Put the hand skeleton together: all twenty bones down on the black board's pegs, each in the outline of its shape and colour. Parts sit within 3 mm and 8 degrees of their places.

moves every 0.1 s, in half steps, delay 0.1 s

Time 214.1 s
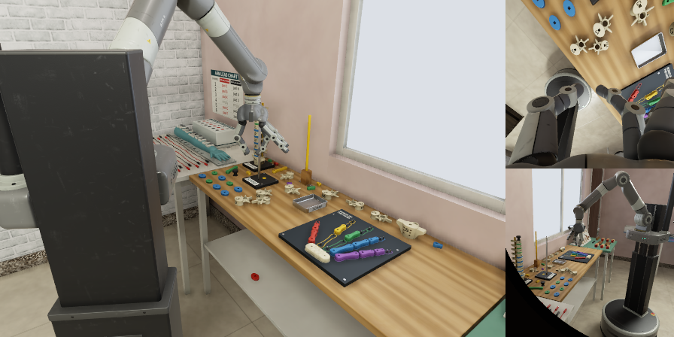C522 R492595544500600500600500495021t500477676i530625657m500521678r470625657e438463489

B500500535
R502500500 B500500527
B500500519
R502500498 B500500511
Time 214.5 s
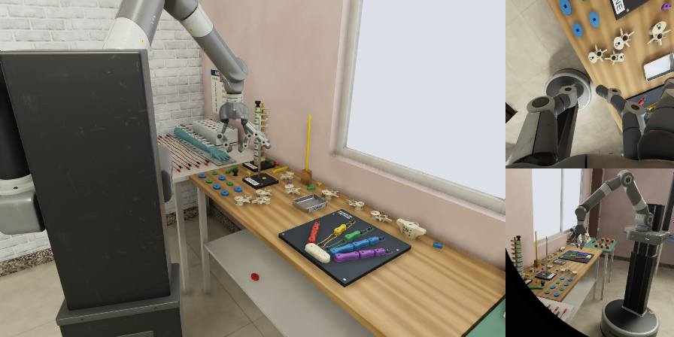C522 R479595550500600500600500505021t500477676i530625657m500521678r470625657e431463490

R502498498 B501500502
B506500492
B513500480
B521499468
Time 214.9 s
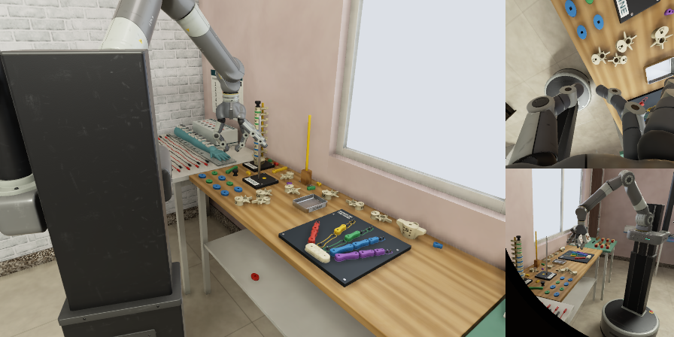C522 R479595551500600500600500504021t500477676i530625657m500521678r470625657e432463492

R502502502 B529499458
R504502500500502500500 B535499450
B540498442
B545497433
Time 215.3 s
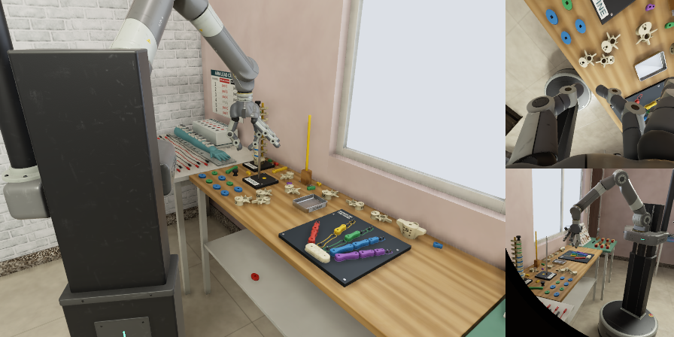C522 R495595555500600500599500490021t500477676i530625657m500521678r470625657e442463505

B550497429
B552497427
R500500500 B553496423
B554496421
